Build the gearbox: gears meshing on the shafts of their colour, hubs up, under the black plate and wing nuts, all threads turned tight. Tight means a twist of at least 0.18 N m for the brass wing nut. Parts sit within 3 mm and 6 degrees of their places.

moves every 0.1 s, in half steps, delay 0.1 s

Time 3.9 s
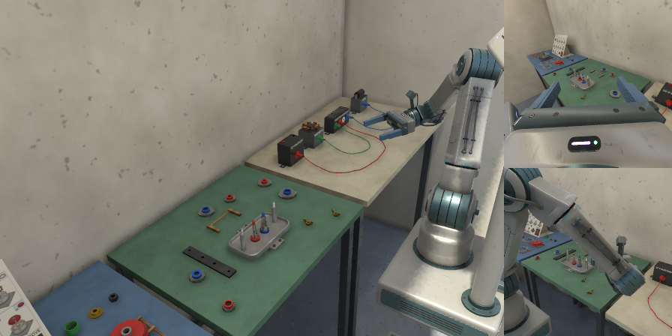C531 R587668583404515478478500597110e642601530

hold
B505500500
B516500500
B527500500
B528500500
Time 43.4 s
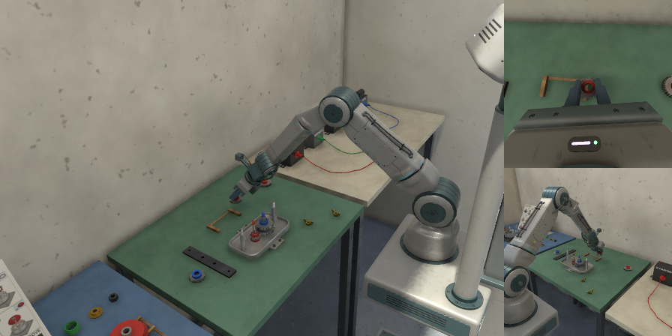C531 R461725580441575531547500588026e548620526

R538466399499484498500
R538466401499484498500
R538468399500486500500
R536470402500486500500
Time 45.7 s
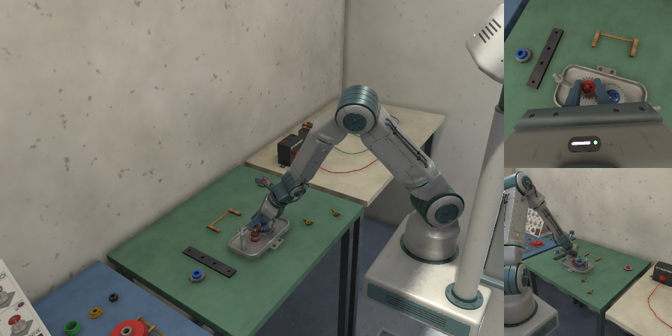C531 R477725537436574518528500596026e552609492

R502520499499500498500
R502520499
R502518499
R502512499
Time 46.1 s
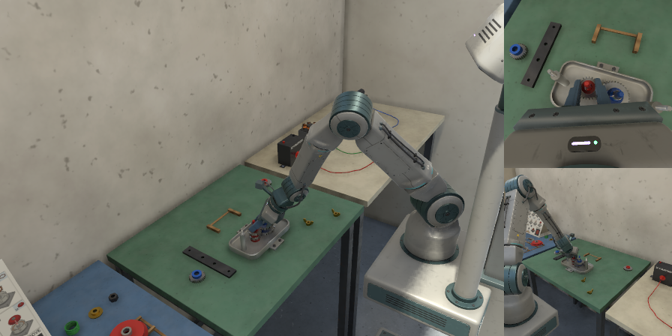C531 R477729537436575518528501596026e548612491

hold
hold
hold
hold
hold
R500500500500500500500
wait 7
R500500500500500500510
hold
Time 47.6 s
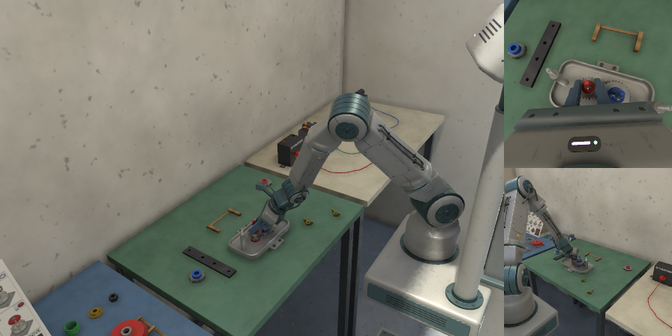C531 R477730537436575518528500596026e547613490

hold
hold
R500496500
R500484500
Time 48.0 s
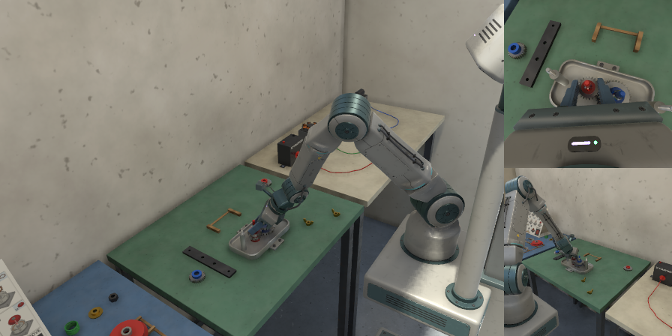C531 R477730537436575518528500596036e547613490

R500468500500498500500
R497444497499496498500
R490428492499494498510
R478436481500492500500
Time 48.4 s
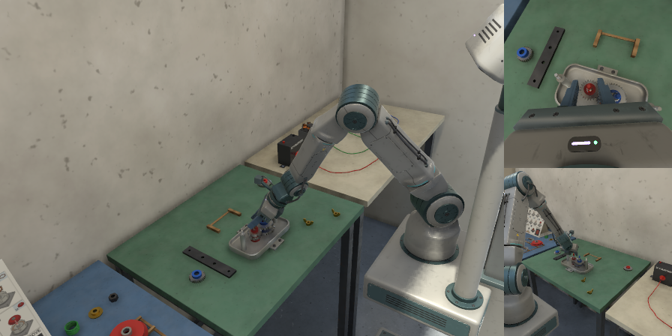C531 R476722536436575517526501597037e552609492

R465460468502492499500
R443488449500492500500
R428506436499490498500
R419516428499488498500
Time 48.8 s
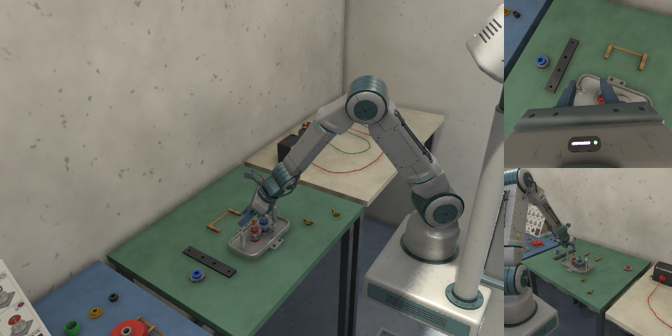C531 R468715528436575513520500598046e558604495

R416516425500486500500
R417518420500486500500
R418522422499486498500
R417528427499488498500
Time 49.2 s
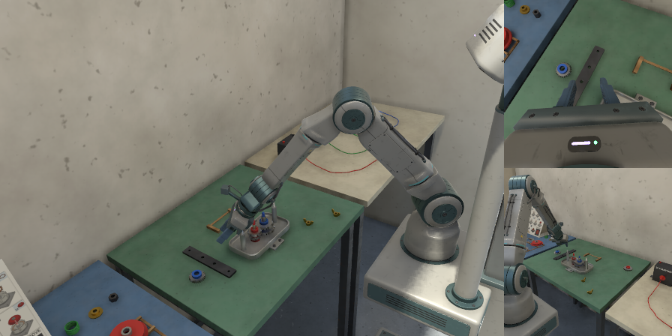C531 R450719512436576507511500599046e550611496

R422532431498488501500
R434540437498490501500
R451542453500492500500
R472538472
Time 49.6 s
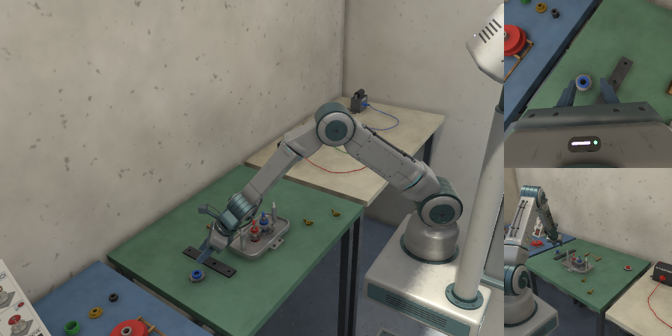C531 R435727498436577502503500600046e539622500

R489526488
R497512497500498500500
hold
hold
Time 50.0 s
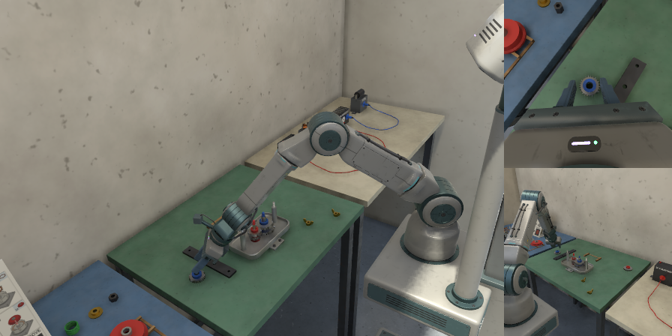C531 R432732496436577501501500600046e535627498

hold
hold
hold
R496508501
R494516500499500502500
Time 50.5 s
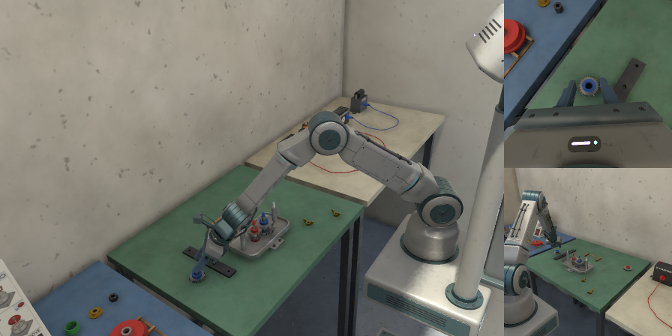C531 R433732496436577501501500600046e535627499

R490528501
R492532500
R494532502500502500500
R496524501
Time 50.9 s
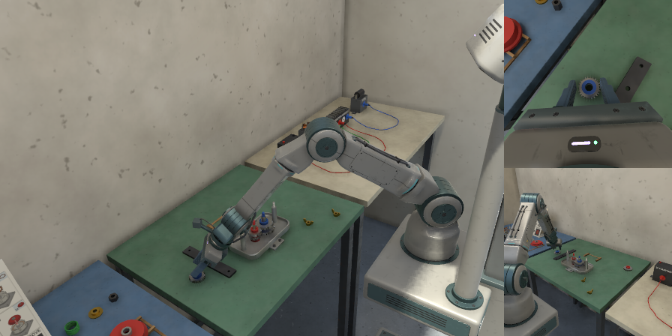C531 R431737496436577500501500600046e532631496

R500516500
R501508502
hold
hold
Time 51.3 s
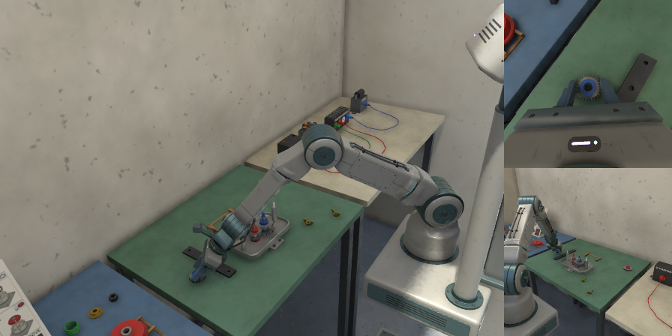C531 R430740496436577501502500600046e530633492

R500500500500500500460
R500500500500500500460
R500500500500500500460
hold
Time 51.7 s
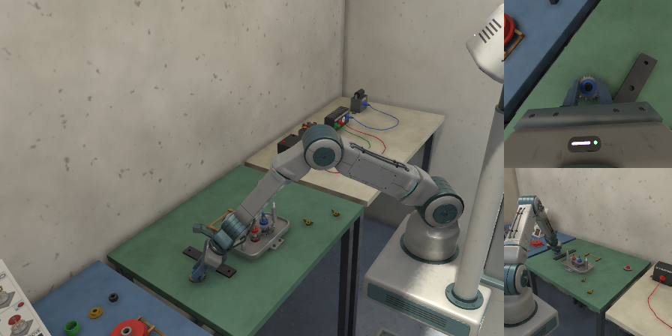C531 R430740496436576501502500600031e530634492

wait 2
R500488500
R502472501500502500500
R509446510500504500500
R519426518500508500500
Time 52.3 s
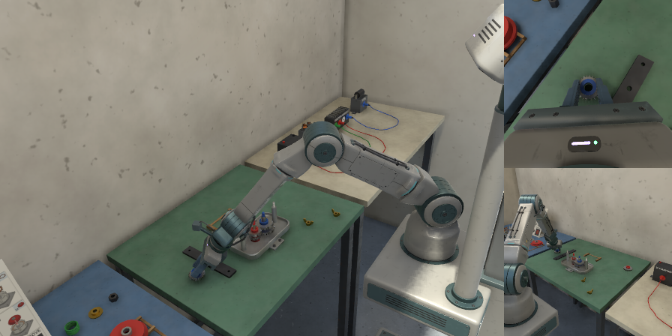C531 R431737496436577501503500600031e531632494

R536418536500510500500
R552426548500512500500
R563438560500514500500
R571452566500514500500
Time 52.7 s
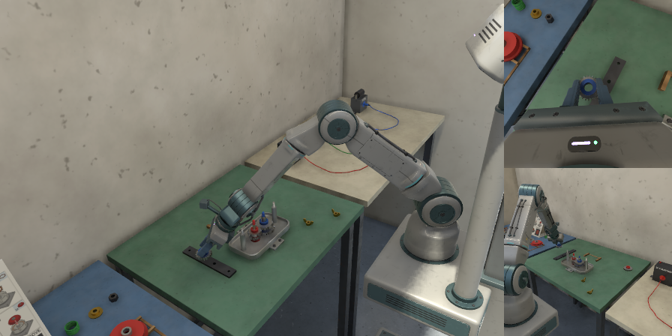C531 R439721504436576506510501599031e541620500

R574464572500516500500
R577470573500516500500
R579476572500516500500
R579482574502516499500
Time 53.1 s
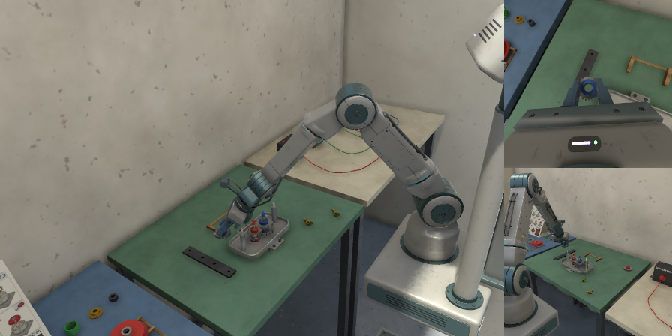C531 R454714519437576513521501598031e552609498

R579484574502516499500
R579486572499514498500e539474506
R579490574499514498500e537476515
R577494575500514500500e532482512
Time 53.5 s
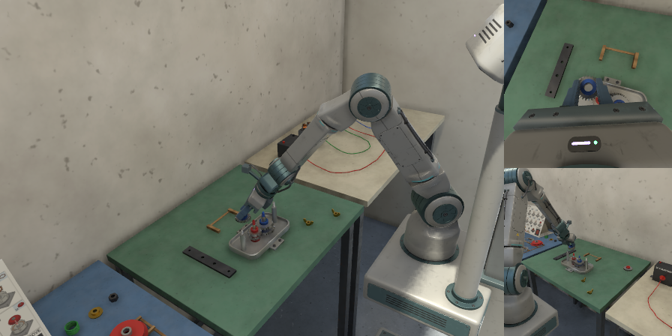C531 R471711534439577520531501595031e560603496

R568502561500512500500
R554508548500508500500
R535516532502506499500
R519516518
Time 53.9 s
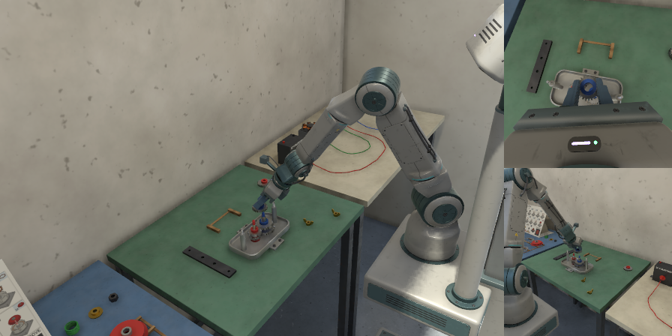C531 R484711546440576524539501592031e565600498

R505510505
hold
hold
hold
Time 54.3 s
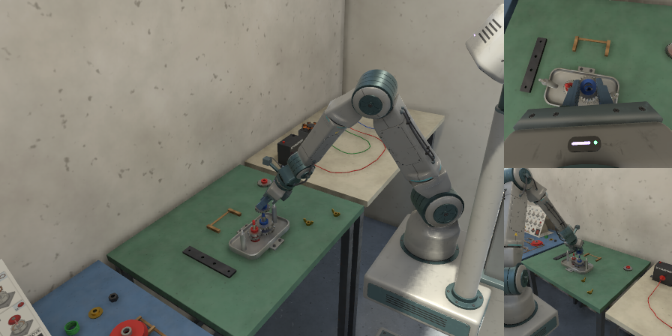C531 R485713547441576525539500592031e563601496

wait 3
R502510499
R502522499
R499534498
R500536500
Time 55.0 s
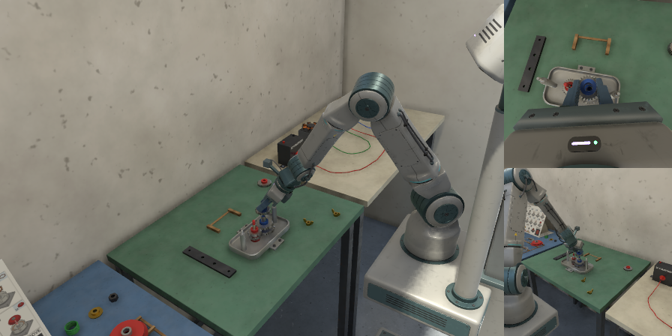C531 R485716547441576525539500592031e561603495

R502532499
R502524501
R502520499
R500520500
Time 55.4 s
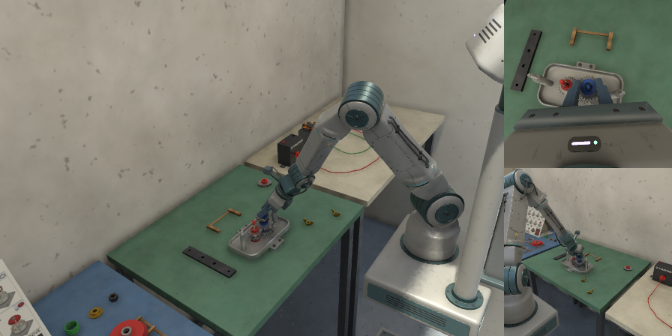C531 R485723547440576525539500592031e555607493

R500516500
R502510499498500499500
R502504499
hold
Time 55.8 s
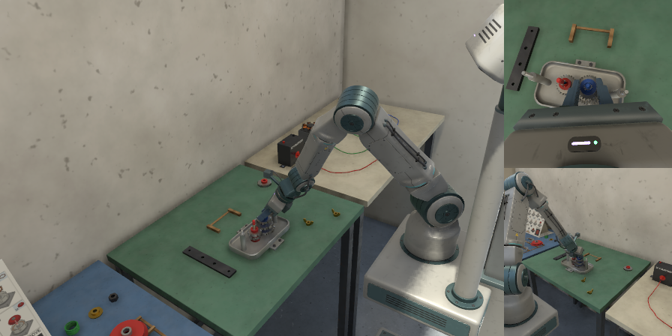C531 R485726547441577525539501592031e552609492

hold
hold
hold
R500500500
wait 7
R500500500500500500511
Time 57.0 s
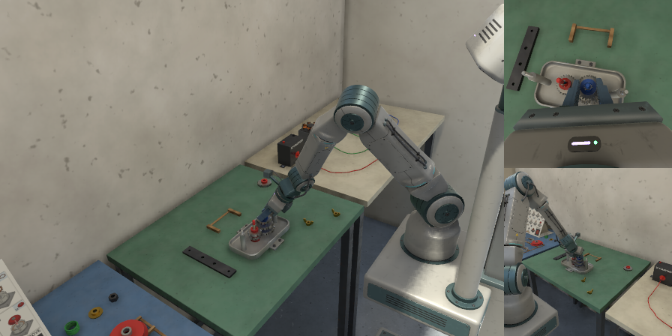C531 R485726547441577525539501592031e552609493

hold
hold
hold
R500496500
R500486500
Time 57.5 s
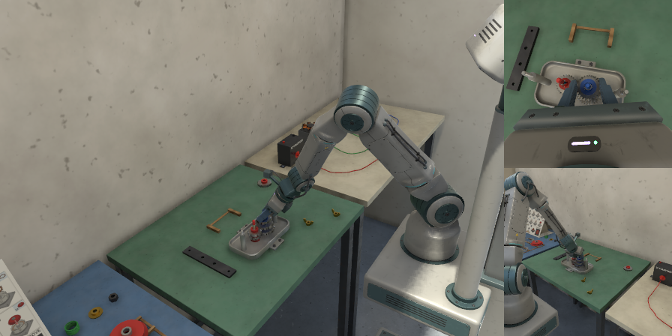C531 R485726547441577525539501592042e552609493

R501472504500502500500
R503460518500504500500
R502456539500506500500
R502470570501510502500
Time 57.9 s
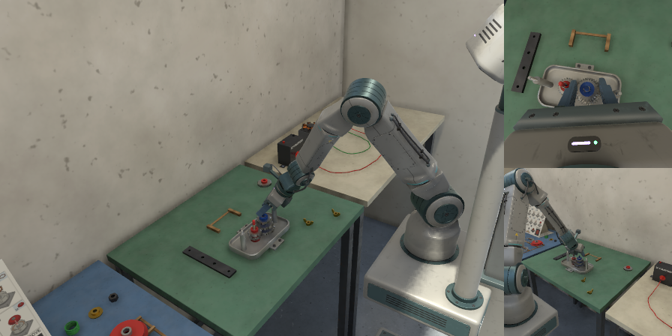C531 R486719550441577526541501591042e556606495

R501488593501514502500
R501506607500516500500
R503514613500516500500
R504518612501518502500
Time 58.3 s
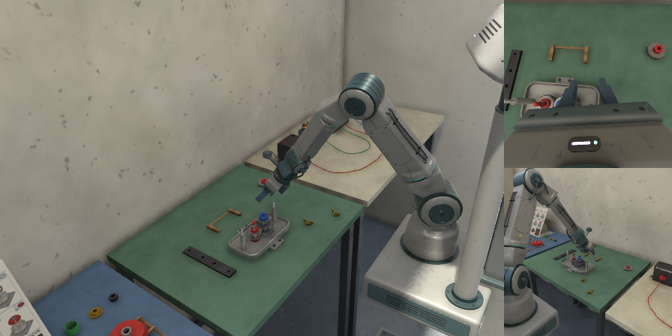C531 R486718569444577532550501587042e558606506

R504518611502518501500
R502518609502518501500
R503518613501518502500
R504520612501518502500
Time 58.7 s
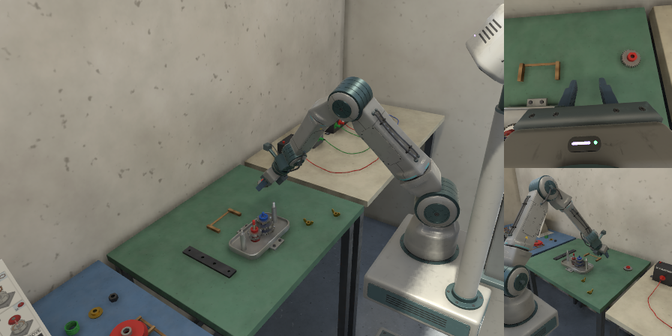C531 R487722592448576539560500580042e553612518

R504520612502518501500
R503522609502516501500e498542573
R502522605502514501500e508544579
R503522592501512502500e507544568
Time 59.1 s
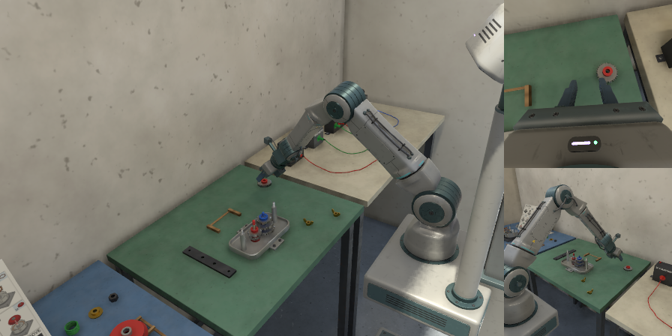C531 R488726615453575546569500572042e552621534

R503522574501510502500e495542543
R500520548
R498516525502504499500
hold
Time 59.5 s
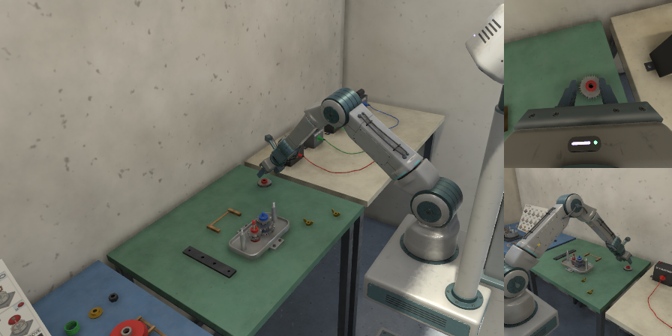C531 R488731628455575548573500568042e552629545

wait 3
R500500500
hold
hold
R499508502
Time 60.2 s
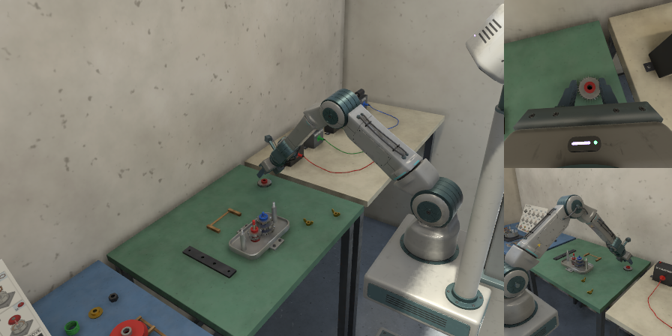C531 R488732629455575549574500567042e551630545

R499516504
R500526506
R500532506
R497530503
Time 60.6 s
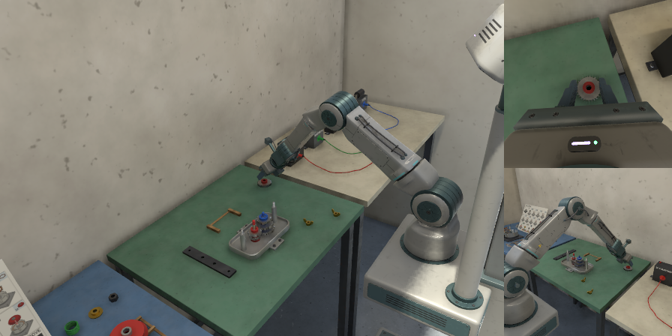C531 R488736630456575549574500567042e550632546

R498524501
R501514502
R500508500
hold
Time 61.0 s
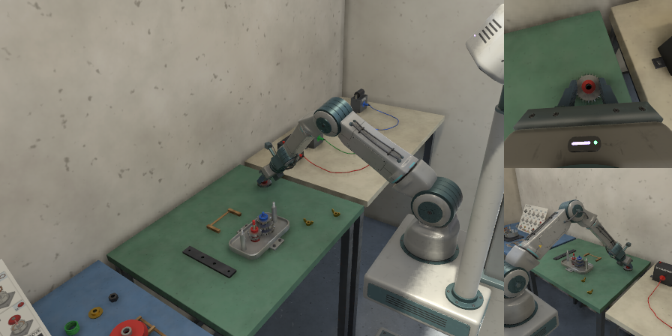C531 R488740630455575549574500567042e546637545

hold
hold
R502500499498500501460
hold
hold
